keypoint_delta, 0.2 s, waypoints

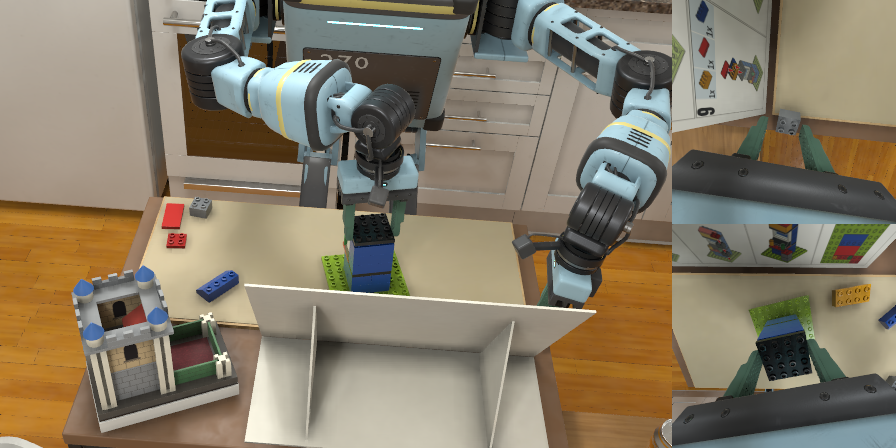R 98 821 943, 1 100 1, -98 1 -18, 63. L 366 907 844, -17 98 -6, 19 9 98, 44. Base. Camera 956, 3 65 76, 100 -5 0

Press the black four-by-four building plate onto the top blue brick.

R500502501491500496509500500 L500500500 B500500500
